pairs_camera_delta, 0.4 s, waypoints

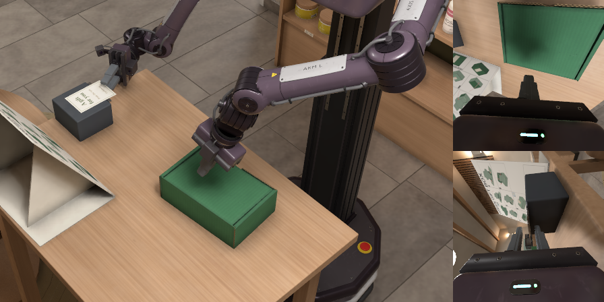R -327 -177 1982, -31 68 -67, -3 70 72, 25. L -52 42 1650, -37 59 72, 71 68 -19, 0. Base. Camera 1385, 3 -70 -72

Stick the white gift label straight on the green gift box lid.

R: grip=-25 | L: position x=+0 y=+0 z=+0 rotation rx=-0.1 ry=+0.0 rz=+0.1 | base forward=+0 left=+0 turn_left=+0.0
